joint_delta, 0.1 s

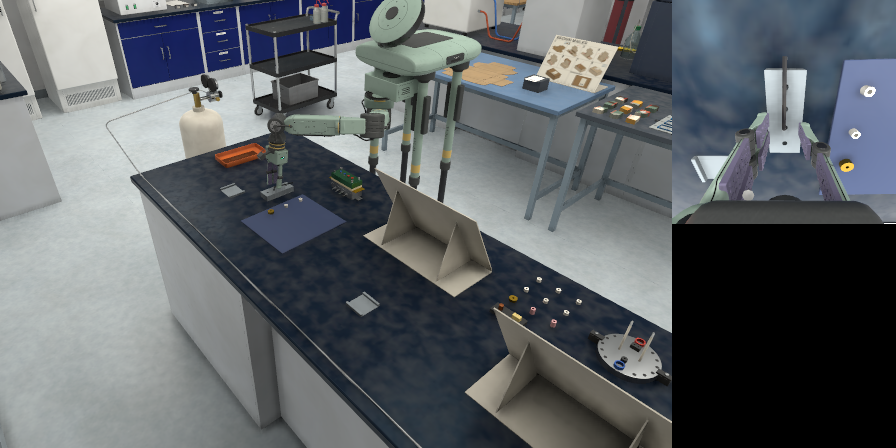R joints -47 107 90 95 79 84 -48, 785 -21 58, 13 0 -99, 2 100 0, 38. Torso joints 609. Base. Camera 1719 1460 1027, -54 -63 -56, -76 65 0

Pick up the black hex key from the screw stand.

R497494507510512487494477 B500500500
